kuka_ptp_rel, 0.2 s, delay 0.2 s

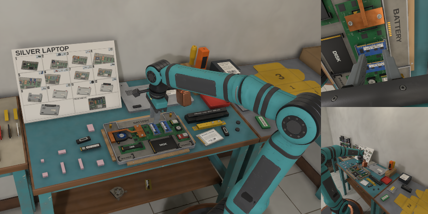R joints -16 -14 122 -1 72 114, 483 120 73, 0 -1 -100, 99 -13 0, 31. Camera -431 732 994, 65 -45 -62, -50 -86 11

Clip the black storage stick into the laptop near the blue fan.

PTP_REL {A1 -5.14, A2 2.23, A3 -1.98, A4 -0.01, A5 -0.28, A6 5.14}
